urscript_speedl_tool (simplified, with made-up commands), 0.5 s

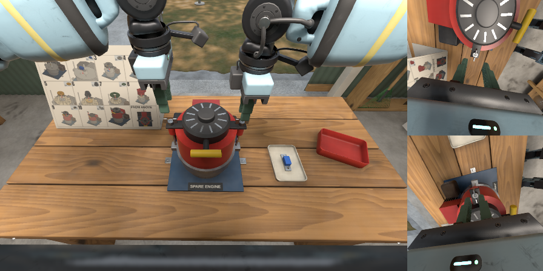R 100 303 311, 1 100 -1, -1 -1 -100, 18. L -88 271 312, 1 100 -1, 0 -1 -100, 34. Base. Head 0 52. Camera 543, 0 79 62, 100 0 0

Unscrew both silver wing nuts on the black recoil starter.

right: speedl(in_tool([0.000, 0.000, 0.035, 0.00, 0.00, 0.00]), a=5)
right: rq_move(212)
left: speedl(in_tool([0.002, -0.002, 0.084, 0.00, 0.00, 0.01]), a=5)
left: rq_move(214)
set_base([0.000, 0.000, 0.000])
set_head([0.00, 0.00])
